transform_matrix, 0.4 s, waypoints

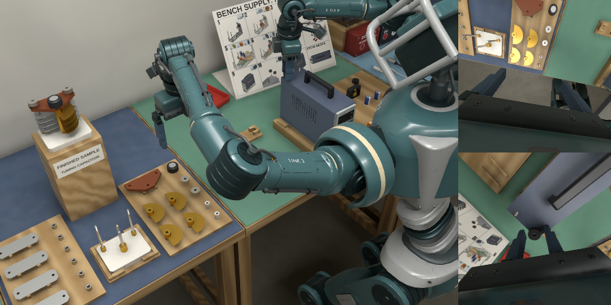R 489 25 192, 1 0 -100, -88 47 -1, 37. L 344 446 272, 0 0 -100, 0 -100 0, 110. Base. Camera -458 839 1001, 63 -40 -67, -57 -82 -4
right matrix: -0.470 -0.883 0.014 0.489 -0.883 0.470 0.002 0.025 -0.008 -0.011 -1.000 0.192; gripper: 0.037
left matrix: 1.000 0.002 0.001 0.344 0.002 -1.000 0.000 0.446 0.001 0.000 -1.000 0.272; gripper: 0.110
base: 0.000 0.000 0.000

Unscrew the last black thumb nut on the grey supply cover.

right matrix: -0.837 -0.548 0.008 0.489 -0.548 0.837 0.000 0.024 -0.006 -0.004 -1.000 0.192
left matrix: 1.000 0.002 0.001 0.344 0.002 -1.000 0.000 0.446 0.001 0.000 -1.000 0.273
